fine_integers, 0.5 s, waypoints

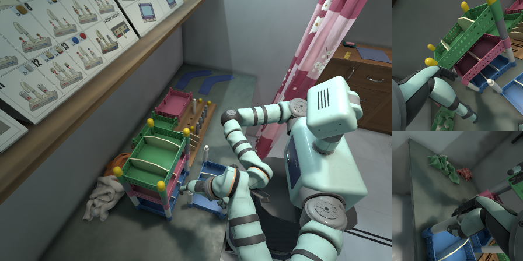R 344 174 168, 0 -1 -100, 87 50 0, 17, tips 13 23 104, 19 53 105, 5 53 105. L 469 213 303, 0 -1 -100, -100 8 0, 81, tips 13 10 103, 20 -89 104, 6 -90 105. Base. Camera 444 461 935, 9 -64 -76, -98 -18 3
34439,17366,16834,15748,27122,-102,1724,1306,2343,10418,1942,5320,10501,504,5335,10522,46899,21251,30345,21236,-23097,68,8060,1267,1037,10329,1978,-8899,10428,555,-8951,10524,0,0,0

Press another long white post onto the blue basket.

34313,17300,14555,15575,27094,-49,219,1206,3643,10018,1909,4782,10370,510,4700,10273,46895,21264,30342,21238,-23099,66,8060,1267,1031,10331,1984,-8904,10426,560,-8953,10525,0,-1,0
